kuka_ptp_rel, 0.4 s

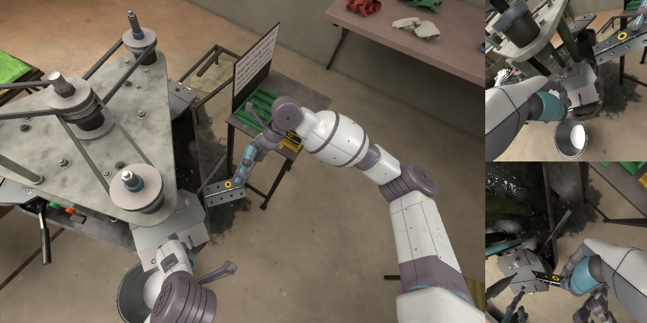R joints 47 70 6 106 107 -92 103, 626 -414 815, -2 95 -30, 17 -29 -94, 0, tips 22 49 153, 29 67 154, 6 67 154. L joints 106 17 -67 120 47 -106 68, 620 -133 780, -12 4 -99, -95 28 13, 0, tips 45 -96 117, 40 -136 149, 7 -50 80. Torso joints 209. Base. Camera 512 -158 1461, 18 -44 -88, -85 -52 8

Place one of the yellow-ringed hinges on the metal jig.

R: PTP_REL {A1 12.81, A2 -8.49, A3 -14.75, A4 -11.07, A5 6.77, A6 -4.41, A7 -5.12}
L: PTP_REL {A1 0.07, A2 0.01, A3 0.08, A4 0.09, A5 0.08, A6 -0.10, A7 0.03}
